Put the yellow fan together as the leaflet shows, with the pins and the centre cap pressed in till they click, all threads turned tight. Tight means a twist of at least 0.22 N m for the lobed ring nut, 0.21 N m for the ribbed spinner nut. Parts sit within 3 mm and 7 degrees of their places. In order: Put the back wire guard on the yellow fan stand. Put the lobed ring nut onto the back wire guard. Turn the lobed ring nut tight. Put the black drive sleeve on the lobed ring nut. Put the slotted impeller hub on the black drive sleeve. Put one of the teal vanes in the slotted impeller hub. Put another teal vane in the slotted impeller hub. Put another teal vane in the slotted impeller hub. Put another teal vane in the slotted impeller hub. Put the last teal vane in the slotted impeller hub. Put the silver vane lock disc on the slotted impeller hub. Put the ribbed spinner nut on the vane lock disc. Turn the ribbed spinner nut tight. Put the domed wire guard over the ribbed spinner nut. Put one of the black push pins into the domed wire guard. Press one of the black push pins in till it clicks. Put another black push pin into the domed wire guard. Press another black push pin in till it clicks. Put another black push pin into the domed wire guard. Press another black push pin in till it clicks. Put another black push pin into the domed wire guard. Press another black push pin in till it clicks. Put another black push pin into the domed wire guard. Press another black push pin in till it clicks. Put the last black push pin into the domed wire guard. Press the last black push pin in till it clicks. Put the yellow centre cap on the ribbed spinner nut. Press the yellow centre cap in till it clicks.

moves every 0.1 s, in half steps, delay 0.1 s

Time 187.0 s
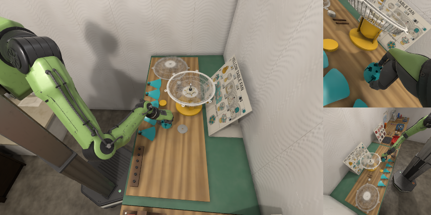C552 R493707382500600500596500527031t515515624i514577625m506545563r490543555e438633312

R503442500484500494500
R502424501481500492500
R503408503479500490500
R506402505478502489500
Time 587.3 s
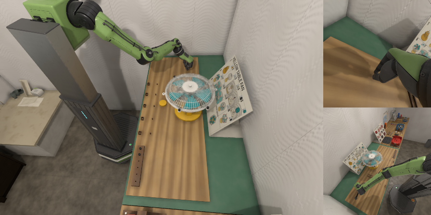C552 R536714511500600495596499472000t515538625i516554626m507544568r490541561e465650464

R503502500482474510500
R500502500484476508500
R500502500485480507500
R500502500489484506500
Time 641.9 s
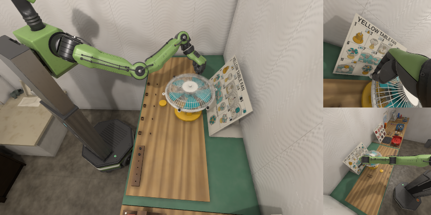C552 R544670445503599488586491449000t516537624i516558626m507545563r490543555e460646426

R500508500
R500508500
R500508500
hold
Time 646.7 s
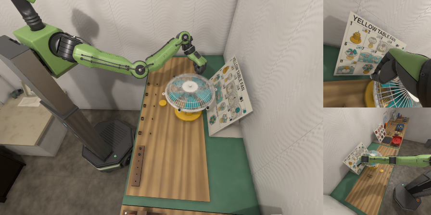C552 R545671445502600493582494442000t516535624i516557625m507545563r490543555e461645428

R501504498
R501506498
hold
R503508500
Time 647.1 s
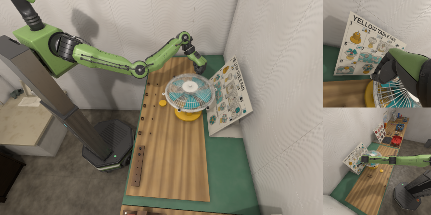C552 R545671445503600493582494442000t516535624i516557625m507545563r490543555e461645428

hold
hold
hold
hold
R504508498
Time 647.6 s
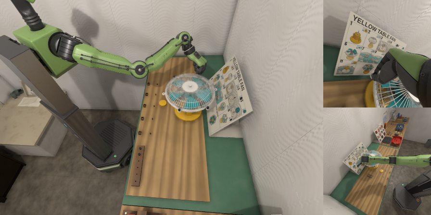C552 R545671445503600493582494442001t516535624i516557625m507545563r490543555e461645428

hold
hold
hold
R503510500t504528489i505476489r500500501
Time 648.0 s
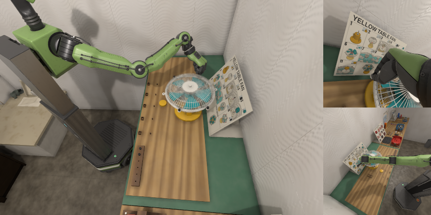C552 R545671445503600493582494442001t516535624i516557625m507545563r490543555e461645428

R503512500t505534484i506470484
R500514500
R500516500t505534484i506469484
R500516497500502500500t505533484
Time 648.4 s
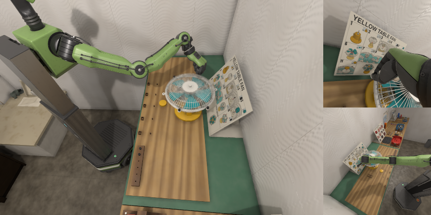C552 R545671446503600493582494442000t515536624i516557625m507545563r490543556e461645428

R500514497
R500514500
hold
R500514503
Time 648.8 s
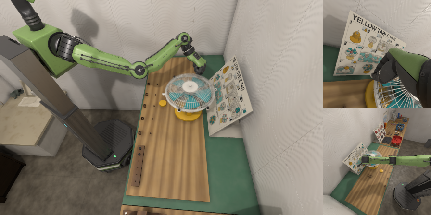C552 R545672445503600493581493442000t515537624i516557626m507545563r490543556e461646427

R503514502499498502500
Rt506532485i506468483r500500499
R504514501
R504514498
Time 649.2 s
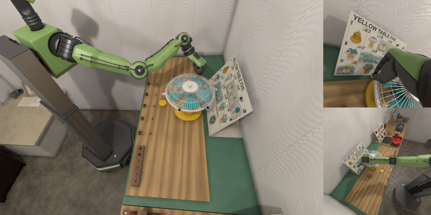C552 R545672446504600493582493443000t514537624i516558626m507545563r490543556e461646428

hold
R502512497500502503500
R501512498
hold
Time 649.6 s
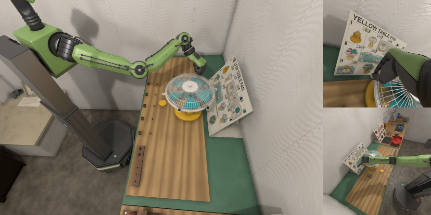C552 R545672445503600494581494442000t514537624i516557626m507545563r490543555e461646428

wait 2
R500516500
R499520502
R499522502t508532485
R500526503
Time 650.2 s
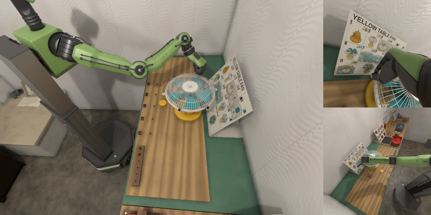C552 R545672445503600493581494442000t514537624i516558626m507545563r490543555e461646428

hold
R502524501
hold
hold
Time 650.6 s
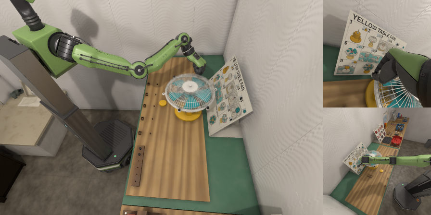C552 R544672445504600494581493442000t515537624i516558626m507545563r490543555e460646428

R502524501t507540477i509460474
R502526501t508542475i510458472
R500528503
R502532504i510458471
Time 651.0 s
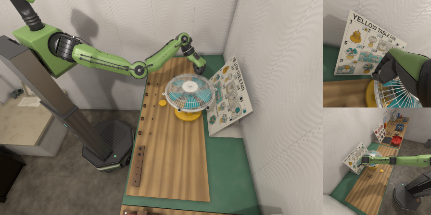C552 R544672445504600494581493442000t515538624i516558625m507545563r490543555e460646428

R503534502t507541475
R503534502
R503534502
R504528501
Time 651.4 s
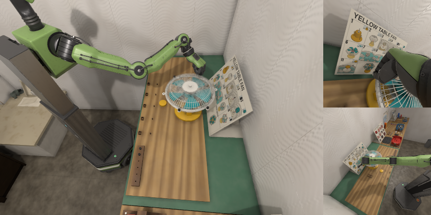C552 R544674446504600494581493442000t514542622i515562625m507545563r490543555e460647428

hold
hold
R507522500t503521491i505474490
R508516499t500499500i500499500
R508510499499498504500t500499500i500502500
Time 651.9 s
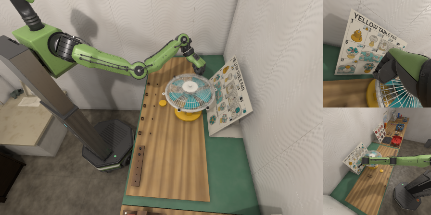C552 R544674446504600494581493442000t514541622i515562625m507545563r490543555e460647428

R507506498499498502500t501499499i500504500
R506504499t501499499i500505500
R504500498t501499499
R504496498i499500500
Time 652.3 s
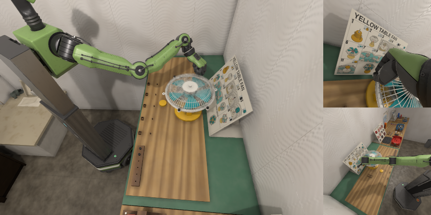C552 R545674446503600493582494443003t513537623i515564625m507545563r490543555e460646428

R503490500i500499500
R500484500
R497480500498498499500t501503499
R493484502496496495500
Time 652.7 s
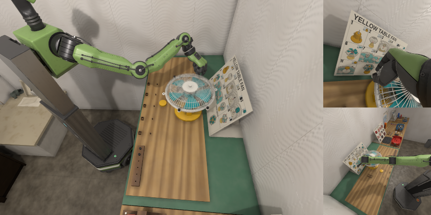C552 R546672446503600493582494443006t514534623i515566626m507545563r490543555e461645428

R491490506494494488500t501497501m500500502r500499503
R488494506494492485500t501494502i500499500m500500504r500497506
R487494508493490482500t500494502m500499504r500498508
R487494508493490482500m500499507r500498506
